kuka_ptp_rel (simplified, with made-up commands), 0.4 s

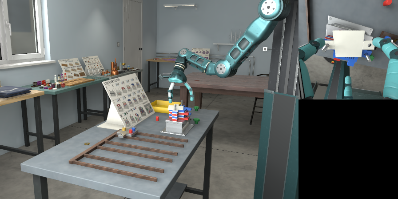R joints 77 32 76 42 -109 96, 251 -431 977, 0 0 -100, -93 -36 0, 124, tips 0 -64 152, 58 33 153, -70 41 151. Torso joints 799. Base. Camera 1179 800 1316, -51 -83 -22, -86 52 1

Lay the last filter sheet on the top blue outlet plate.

GRIP(131.7)
SET_middle({middle_x -7.4, middle_y 4.4, middle_z -1.2})
